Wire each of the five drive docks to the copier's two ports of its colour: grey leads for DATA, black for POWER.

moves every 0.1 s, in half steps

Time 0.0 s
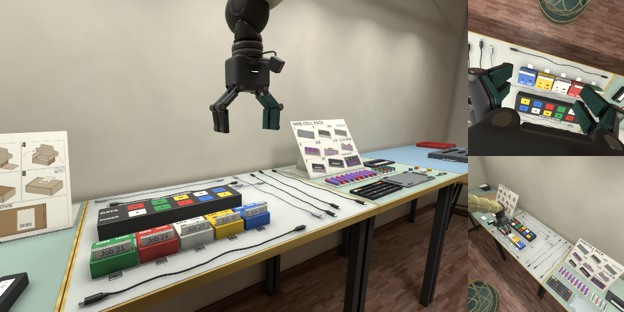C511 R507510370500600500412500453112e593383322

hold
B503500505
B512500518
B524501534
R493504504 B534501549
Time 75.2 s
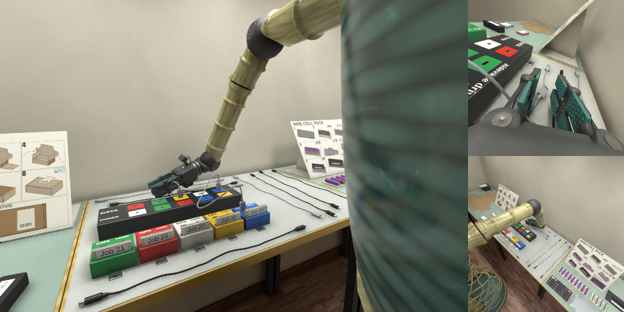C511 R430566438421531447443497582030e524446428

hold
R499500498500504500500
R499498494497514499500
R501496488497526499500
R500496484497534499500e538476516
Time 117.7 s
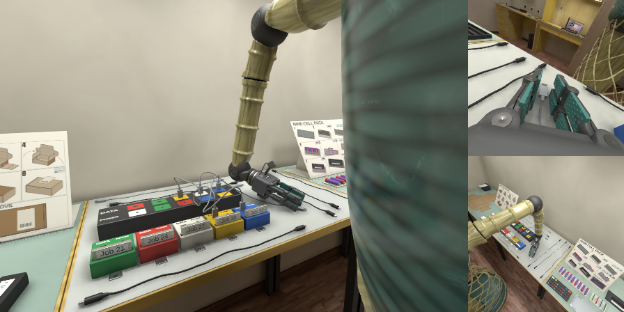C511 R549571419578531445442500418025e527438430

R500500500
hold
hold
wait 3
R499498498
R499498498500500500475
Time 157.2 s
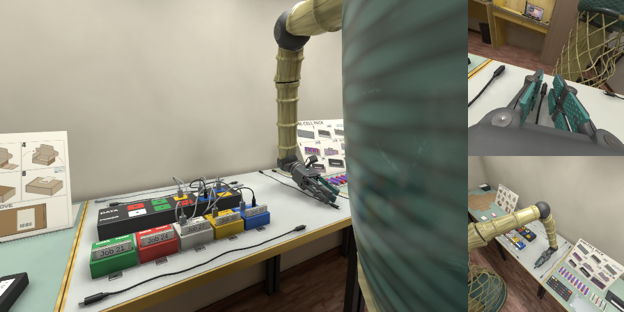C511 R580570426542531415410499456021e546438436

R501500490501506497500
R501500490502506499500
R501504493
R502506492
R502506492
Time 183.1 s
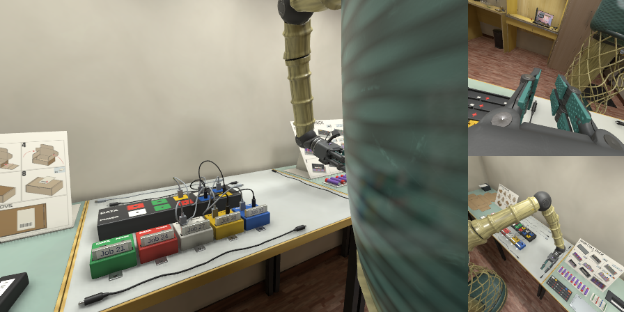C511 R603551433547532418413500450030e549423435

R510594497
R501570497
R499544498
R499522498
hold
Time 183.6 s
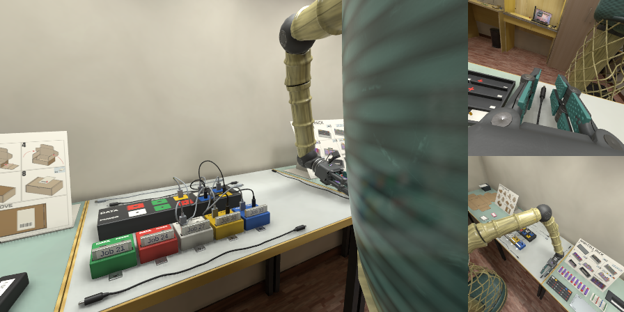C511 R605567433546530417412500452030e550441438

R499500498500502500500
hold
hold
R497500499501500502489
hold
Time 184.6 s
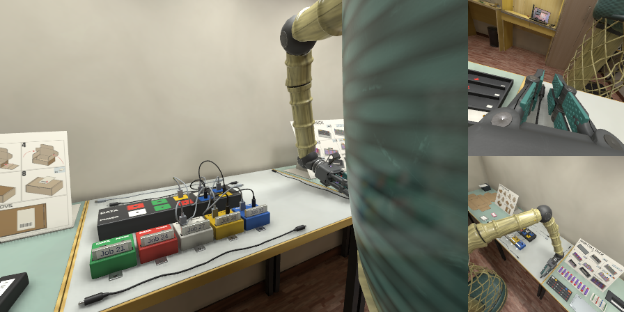C511 R605568432545531416412500453019e551441438

R502508495
R502508495
R503508494
R503506494
R502506492
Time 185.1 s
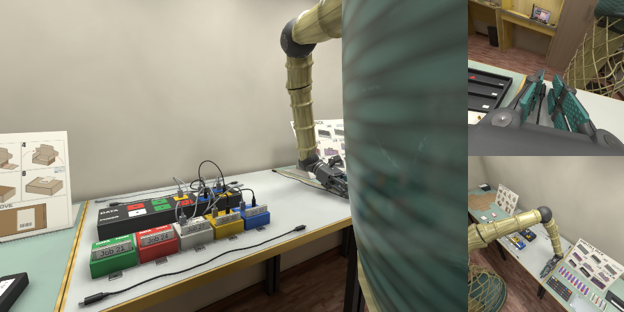C511 R605571431545531416412500453019e552443438

R502506492
R503508494
R499498498
R500498500
hold
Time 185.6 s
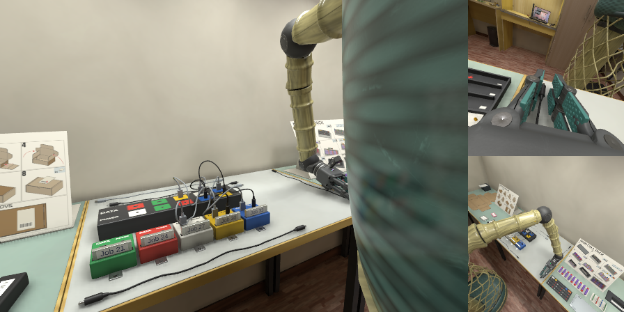C511 R605571430545531416412500453019e552444438

hold
hold
hold
hold
R499498498500500500481
R499498498
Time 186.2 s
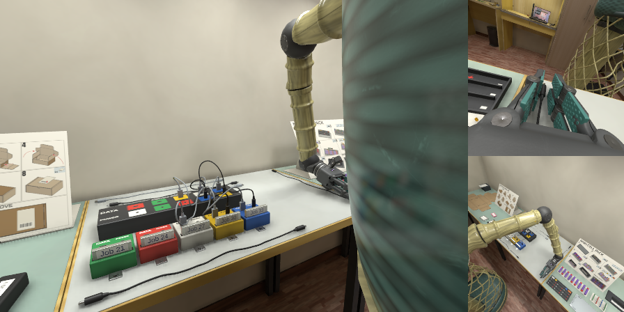C511 R606571430545530416412500453012e552444438

hold
hold
R500498500
R500490500
R499478498
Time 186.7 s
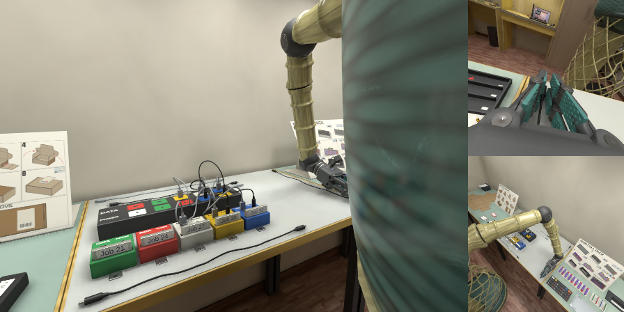C511 R606571431545530416412500453011e552443438

R499460498
R499450498
R499464498
hold
R500500500499500498500
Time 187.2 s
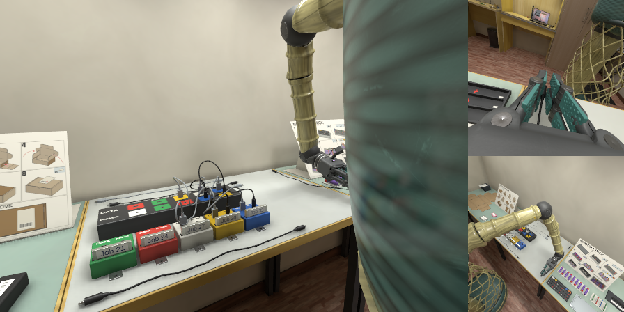C511 R606562430544531416412500453010e551435437

hold
hold
hold
R499482498
R497462499
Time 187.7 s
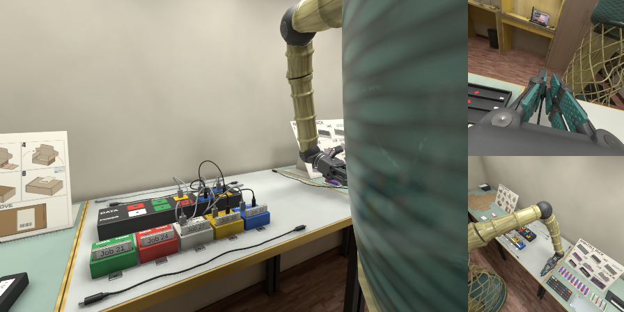C511 R606560430545530416412500453010e551434437

R495430498503500501500
R489402492504500503500
R471388484509500504500
R453388476513500507500
R430400467519500510500
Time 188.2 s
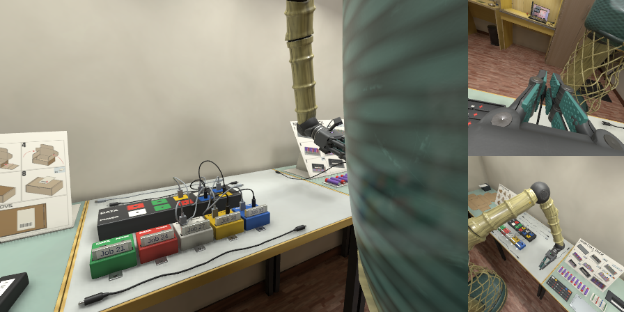C511 R598535427543540419412500453010e548406430

R412418459526502513500
R396446452532500517500
R386472446536500519500
R381490444536496519500
R379498445537490521500
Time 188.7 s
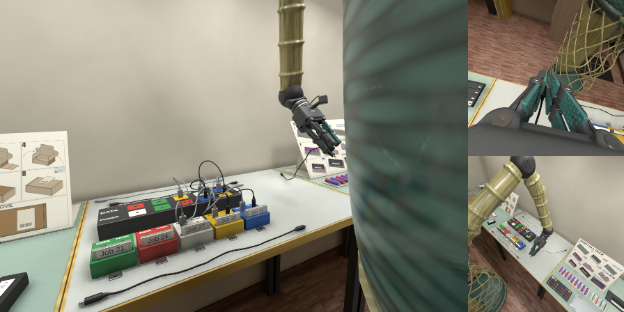C511 R569525414536569437413501450010e540374410

R383502448534474525500
R387502447533456528500
R395502452529440528500
R405504458524432528500
R415504469518428529500
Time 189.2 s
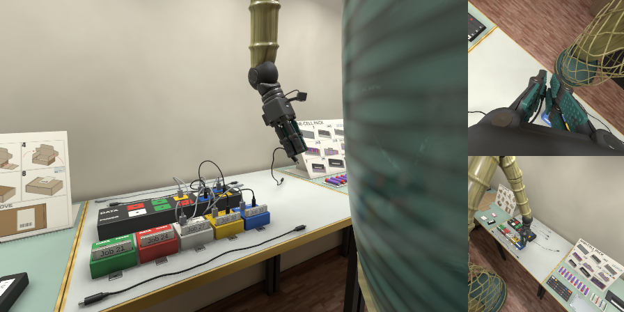C511 R541526401537590477447500415010e524358387

R423504476513426529500
R429504479508424527500
R431504483504424528500
R431504485500422525500
R433506489497422524500
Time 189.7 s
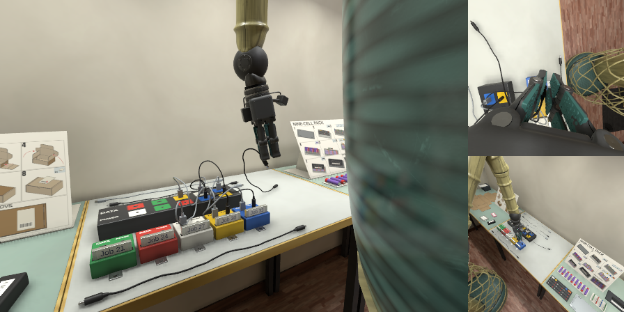C511 R523527397522598502509500400010e518353373

R433506491493422524500
R433504493489422522500
R434506495487422518500
R431508494486424517500
R430510492483422514500
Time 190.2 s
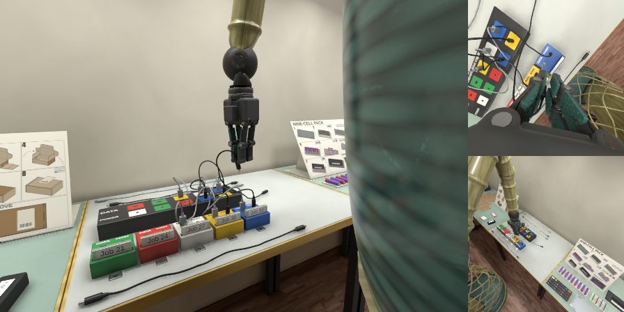C511 R503528394500600499578500437010e529354384

R429512491482422512500
R429520491481422510500
R428530489481422506500
R426540485479422503500
R426548481479422500500
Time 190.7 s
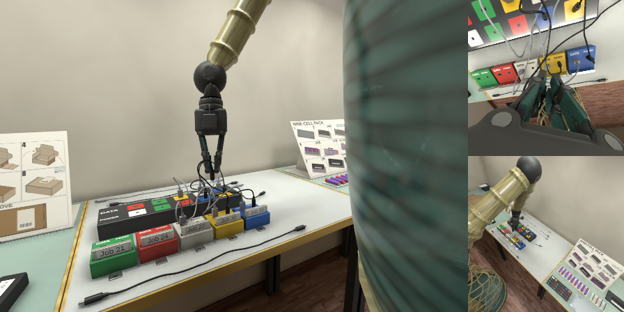C511 R485535392501598483600499500010e548377416

R432562480481426499500
R440572478485434497500
R461576483490456499500
R481572490496478500500
R495552496498492501500
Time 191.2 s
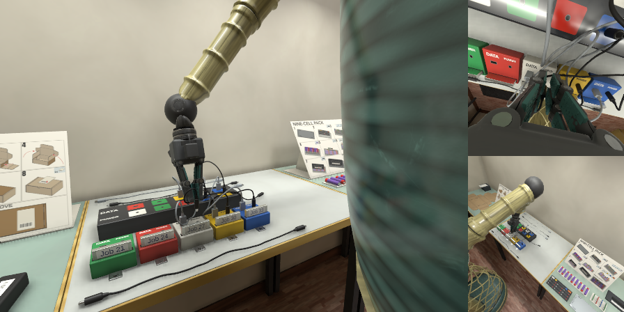C511 R472554388514596474588500548010e536404425

R502530499
R500514500
hold
hold
hold
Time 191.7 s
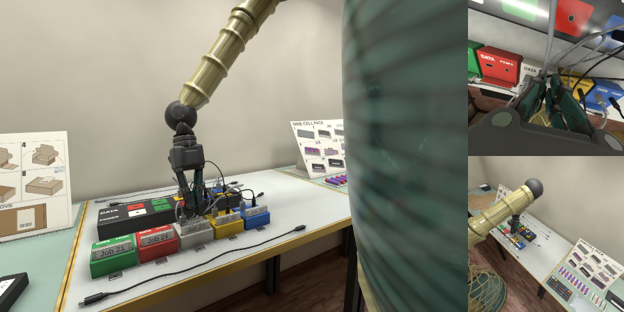C511 R472557388514596474588500548010e534407426

hold
hold
hold
hold
hold
hold
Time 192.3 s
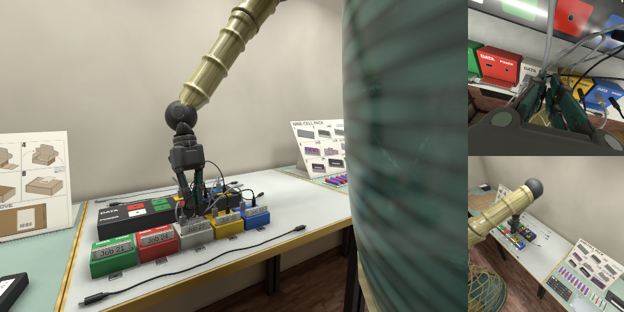C511 R472557388514596474588500548010e534407426

hold
hold
hold
hold
R500504500502500499500
R502508499
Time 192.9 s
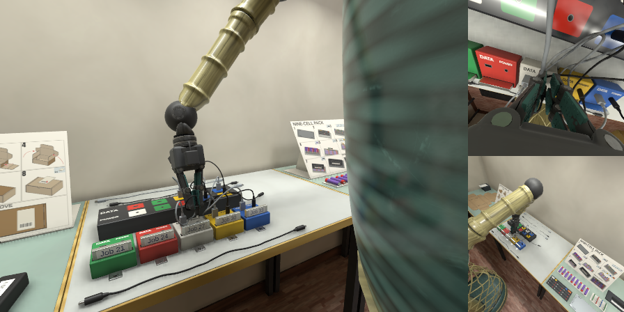C511 R472558388514596475588499548010e533407425

R501510497502500499500
R501510497
R499510498
R500510500
R500510500
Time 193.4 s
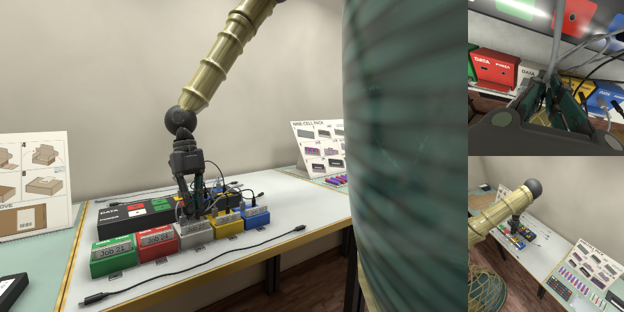C511 R472560388515596476588499548010e531409425

R502512499
R502514499
R502516499
R502520499502500499500
R502522499
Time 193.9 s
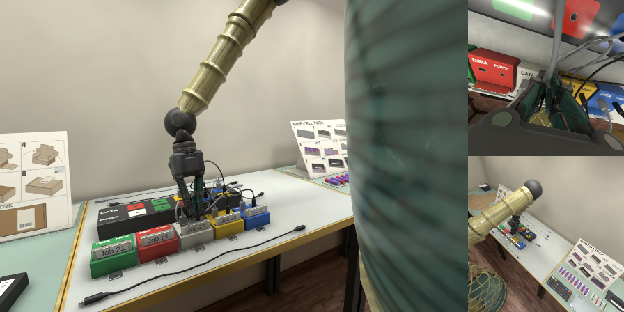C511 R472562388515596475588499548010e531410425

R502526499
R502526499
R500500500500500500500
R500500500503500501500
R500500500503500501500
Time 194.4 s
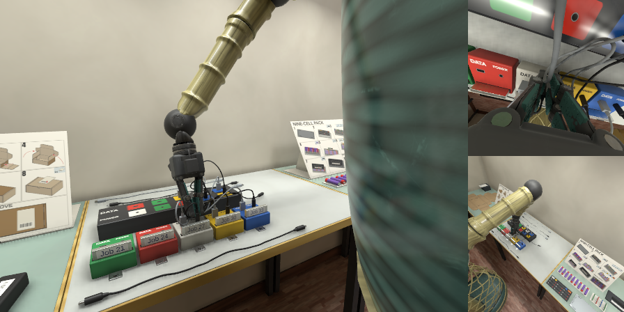C511 R472563388516596475588498548010e530411425

hold
hold
hold
R502500499
R502498499
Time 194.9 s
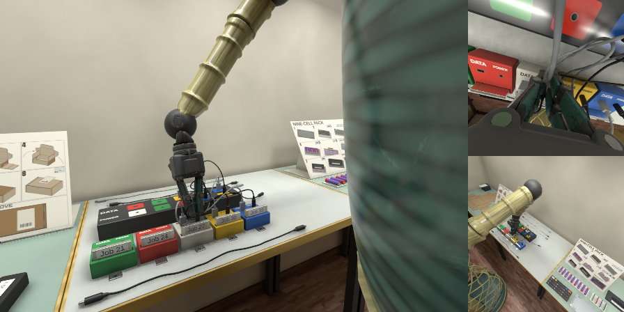C511 R472562388515596475588499548010e530411425

hold
R500496500
hold
hold
R500500500500500500500
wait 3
R500500500500500500512
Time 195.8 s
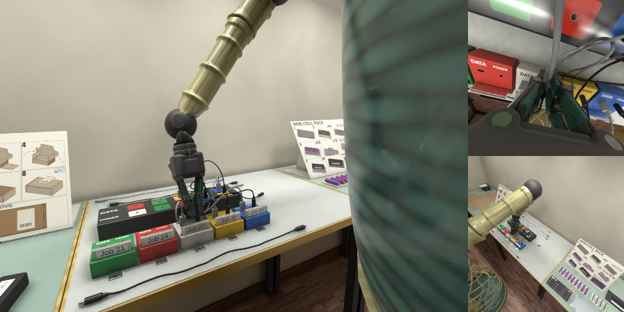C511 R472562388515596475588499548010e530410425

hold
hold
hold
R499492498500500500508
R501478497
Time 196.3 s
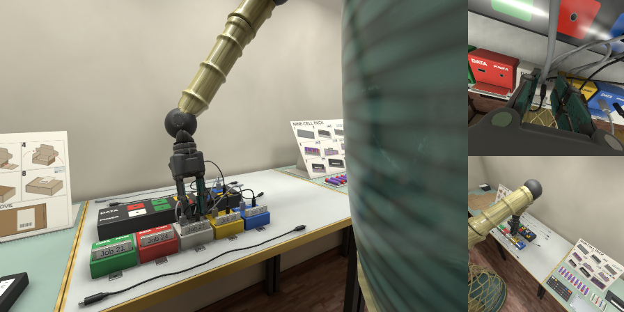C511 R472561388515596475588499548030e530410425

R503452501502500499500
R505420504
R511394512
R525382525
R542394543e607444508
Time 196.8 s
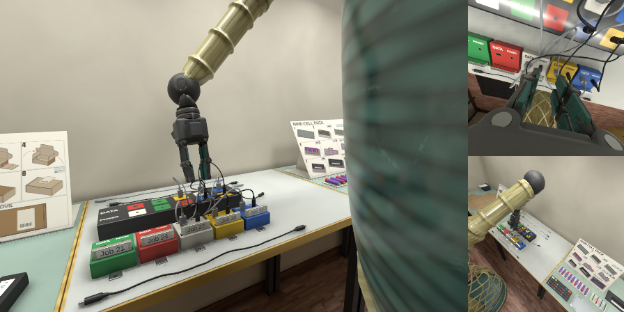C511 R475540391515596476588498548030e543394424

R562428569e616470517
R577462588503506501500
R585484593512520505500
R581492581521530509500
R565492560525534509500
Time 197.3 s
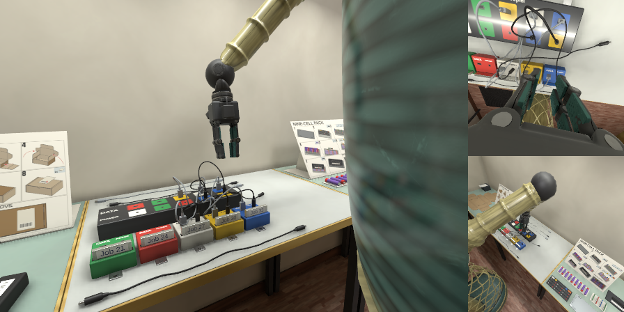C511 R494529411507598482593500536030e572385425

R548492542524532507500e528448471
R530496527518522504500e505460475
R518498516512512501500e495474482
R507500508506506499500
hold
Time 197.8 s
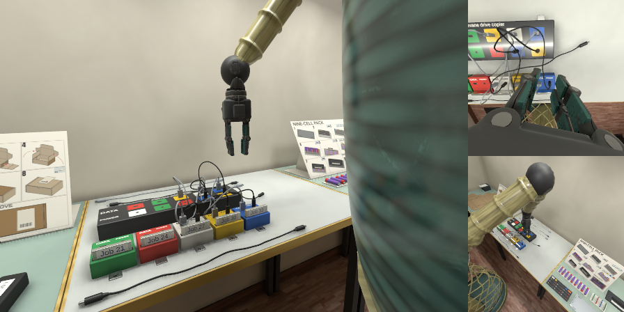C511 R502528418501600495598500519030e576377420

hold
hold
R507500512
R517500527504504500500
R532496546517518502500
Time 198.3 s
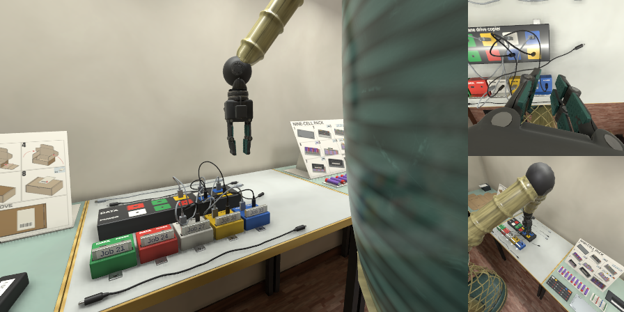C511 R505528423501600498599499516030e577376420

R541492559531530503500e456434449
R538488552538534502500e429430441
R531488540538534500500e407438437
R528492535538534498500e395454441
R527494533537534496500e414476458
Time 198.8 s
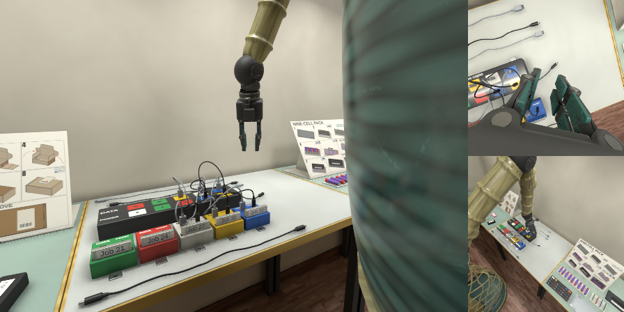C511 R513526434504596526599500488030e559361406

R528494535541538491500e423498476
R532494537547546486500e408514482
R527510538549548480500e381538487
R520536532545544478500e362570497
R513572525535536481500e363602513
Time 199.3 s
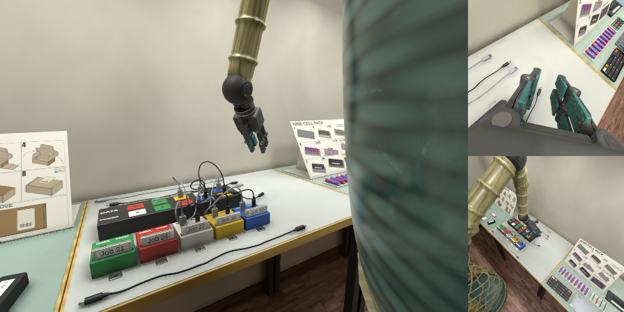C511 R521528444532578554587500450030e533368402

R509604516524524485500e385622528
R507618508513514491500e412628534
R503620501509508495500e430622531
R499604498e453606526
R498586496e469584519
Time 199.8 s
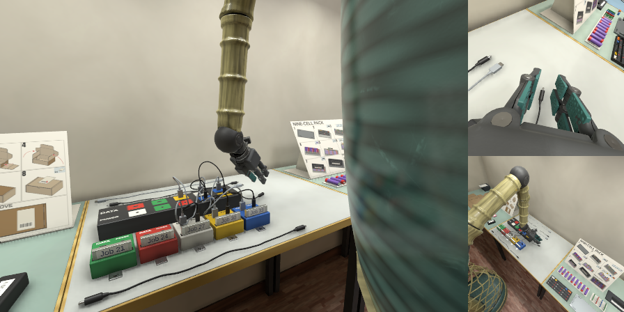C511 R522558447546567558579500438030e511400410

R501560497500500500500e483558514
R501536497
R499516498
R499504498
hold
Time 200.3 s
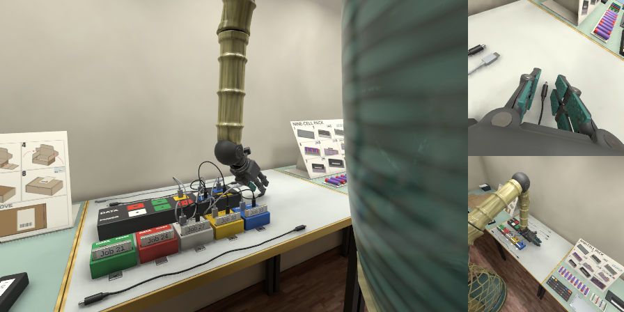C511 R522567447546567559579500438030e508409412

hold
hold
R502502499
R503504501
R505506502
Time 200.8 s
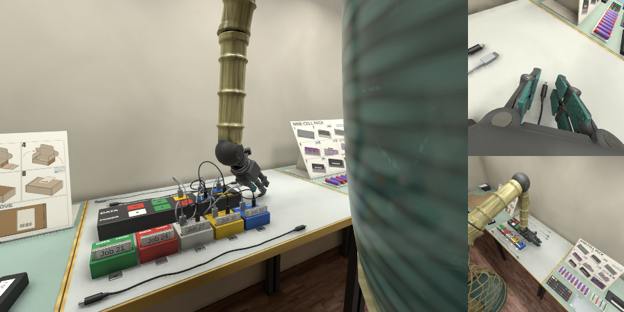C511 R523567447546567559579500438030e508409412

R505506502
R505506502
R505506502
R504506500500500500491
R503508501
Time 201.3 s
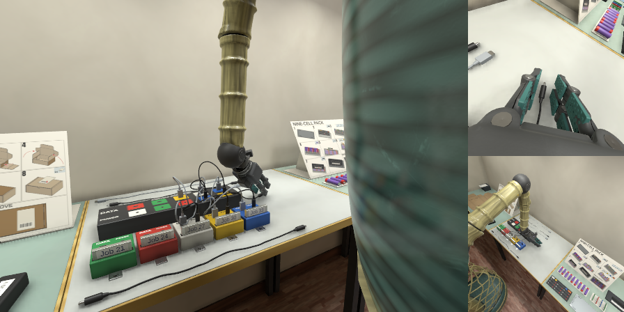C511 R524569447546567558579500438022e508411413

R501510502
R501510502
R501510502
R501510502
R500500500
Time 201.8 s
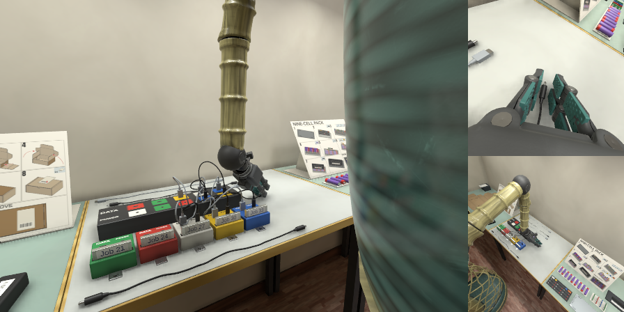C511 R524571447546567559579500438021e507413413

R501500502
hold
hold
hold
hold
R501500502500500500490
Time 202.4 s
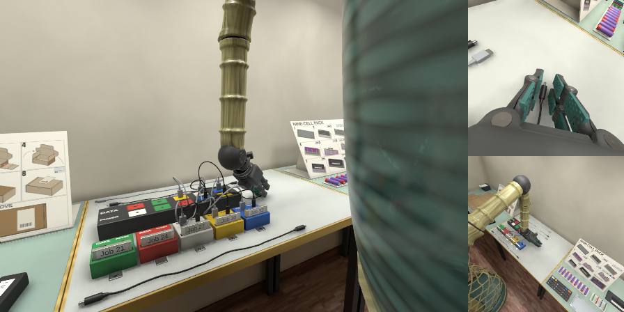C511 R524571448546567558579500438021e507413413

R501500502500500500490
R500500500500500500479
hold
hold
hold
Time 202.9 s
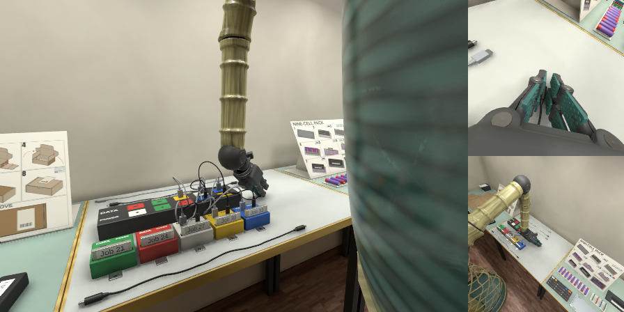C511 R525571448546567558579500438011e508413413

R500496500
R500488500
R500474500
R500458500
R499452498e517456493
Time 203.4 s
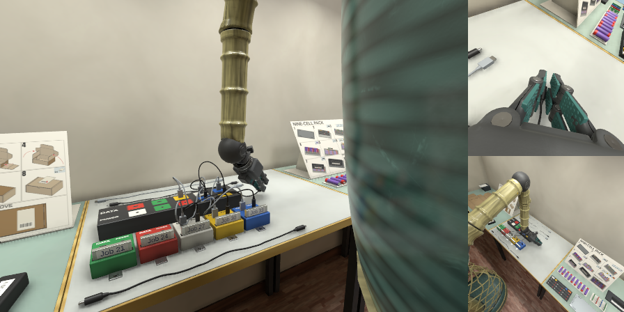C511 R525566448546567558579500438011e509408412

R499470498e512474498
hold
hold
R500500500
hold
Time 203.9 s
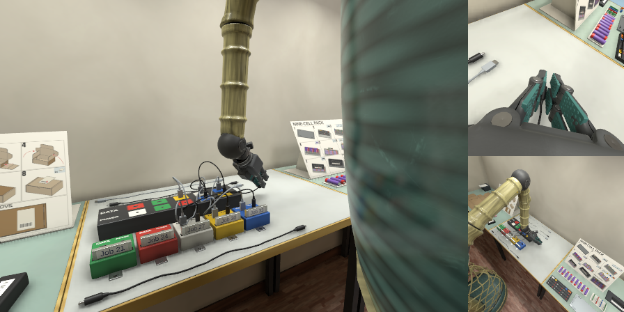C511 R524562448546567558579500438011e510404412

R502494499
R502484499
R512474501500504500500
R540470503500514500500
R566482505500522500500
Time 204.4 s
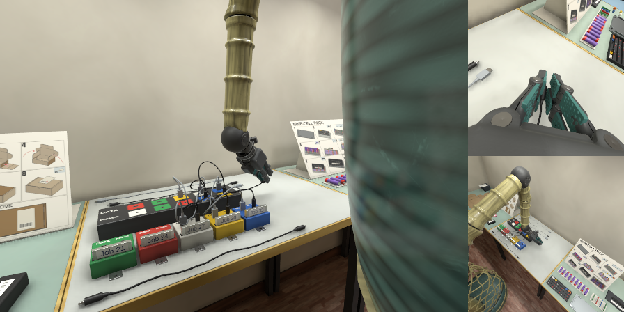C511 R528558448548567556576500435011e513400411

R571514505500522500500e537514530
R556544503500518500500e523542533
R533558502e502556524
R512554501500504500500e490554515
R501538497e491540509
